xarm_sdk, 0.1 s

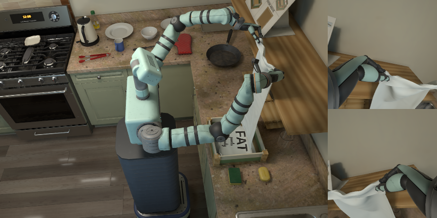R 578 -92 1599, 22 86 -45, 97 -25 0, 0, tips 13 35 106, 18 41 105, 4 39 106. L 577 124 1598, 22 -86 -46, -97 -25 0, 0, tips 14 -36 106, 18 -44 106, 4 -38 106. Base. Camera 116 -965 2421, -2 65 -76, 100 -5 -7
right.set_servo_cartesian([577.6, -91.8, 1598.6, -180.0, -63.0, 75.6])
right.set_gripper_position(0)
right.move_thumb(12.5, 34.7, 105.7)
right.move_index(17.8, 41.3, 105.2)
right.move_middle(4.1, 39.3, 106.2)
left.set_servo_cartesian([576.7, 124.0, 1598.3, 179.8, -62.7, -75.6])
left.set_gripper_position(0)
left.move_thumb(14.0, -36.0, 105.6)
left.move_index(18.1, -44.4, 106.2)
left.move_middle(4.2, -38.4, 105.9)
base.move(0.0, 0.0, 0.0)

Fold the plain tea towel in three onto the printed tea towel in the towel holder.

right.set_servo_cartesian([589.1, -91.7, 1587.0, -180.1, -63.0, 75.7])
right.move_thumb(15.9, 63.2, 92.7)
right.move_index(15.5, 22.8, 96.5)
right.move_middle(4.1, 30.1, 100.7)
left.set_servo_cartesian([588.2, 123.9, 1587.1, 180.0, -62.9, -75.6])
left.move_thumb(15.5, -64.9, 91.8)
left.move_index(15.7, -24.3, 97.1)
left.move_middle(4.3, -30.0, 100.7)
